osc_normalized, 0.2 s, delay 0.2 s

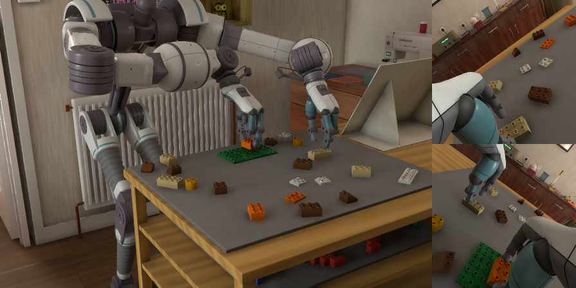R 627 75 55, 2 -1 -100, 100 -8 2, 25, tips 21 26 153, 23 88 155, 9 55 79. L 791 213 66, -1 0 -100, -98 18 1, 22, tips 22 -29 153, 22 -88 154, 8 -54 93. Base. Camera 1788 -888 546, -77 55 -32, 59 81 -2

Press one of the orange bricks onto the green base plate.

[0.004, -0.001, -0.008, -0.002, 0.025, -0.025, 0.83, 0.000, 0.000, 0.000, 0.000, 0.000, 0.000, 0.000, 0.000, 0.000, 0.000, 0.000, 0.000, 0.000, 0.000, 0.000, 0.63, 0.000, 0.000, 0.000, 0.000, 0.000, 0.000, 0.000, 0.000, 0.000, 0.000, 0.000, 0.000]
